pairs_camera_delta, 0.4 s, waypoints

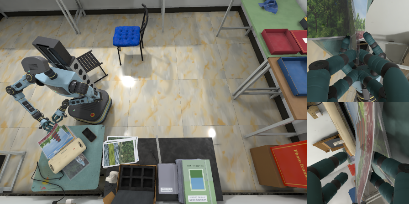R -1021 274 1452, 78 62 -9, 12 -1 99, 30, tips 18 -23 131, 19 23 131, -19 23 131, -19 -24 131. L -991 195 1450, -54 84 8, -27 -9 -96, 0, tips 19 4 132, 19 -9 131, -19 -5 132, -19 5 132. Base. Camera 1462, -2 -43 -90

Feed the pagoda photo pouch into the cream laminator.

R: position x=-19 y=+18 z=-8 rotation rx=-7.4 ry=-5.6 rz=+2.8 grip=-16 thumb thumb_x=+0 thumb_y=+7 thumb_z=-1 index index_x=+0 index_y=-8 index_z=-2 middle middle_x=+0 middle_y=-8 middle_z=-2 ring ring_x=+0 ring_y=+9 ring_z=-2 | L: position x=+1 y=+1 z=+12 rotation rx=-6.2 ry=-4.2 rz=+2.1 grip=+1 thumb thumb_x=+0 thumb_y=-28 thumb_z=-19 index index_x=+0 index_y=+37 index_z=-26 middle middle_x=+0 middle_y=+37 middle_z=-29 ring ring_x=+0 ring_y=-36 ring_z=-29 | base forward=+0 left=+0 turn_left=+0.0
